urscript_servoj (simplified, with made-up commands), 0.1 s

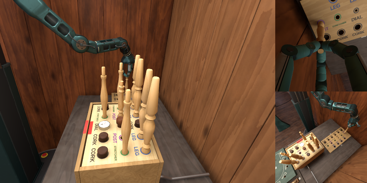R joints -28 39 58 10 -59 164, 581 286 197, 0 0 -100, -75 -66 0, 5, tips 0 -11 152, 8 5 152, -10 6 152. Torso joints 781. Base. Camera 486 -723 557, 16 88 -44, 99 -14 8
servoj([-0.4894, 0.6890, 1.0080, 0.1778, -1.0221, 2.8664])
rq_move(247)
set_thumb([0.000, -0.011, 0.152])
set_index([0.008, 0.005, 0.152])
set_middle([-0.010, 0.006, 0.152])
set_torso([0.781])
set_base([0.000, 0.000, 0.0000])

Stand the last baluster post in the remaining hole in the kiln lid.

servoj([-0.4811, 0.6858, 1.1077, 0.1685, -1.1175, 2.8859])
rq_move(241)
set_thumb([0.000, 0.007, 0.141])
set_index([-0.014, -0.009, 0.135])
set_middle([0.013, -0.007, 0.136])
